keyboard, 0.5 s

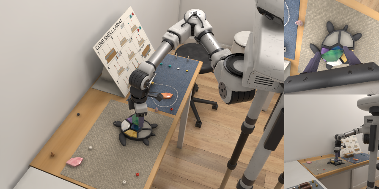R -10 977 848, 0 100 0, 20 0 -98, 68. Base. Camera 1040, 0 70 71, 100 0 0

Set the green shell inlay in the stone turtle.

> d35 f12 w7 q23 x10
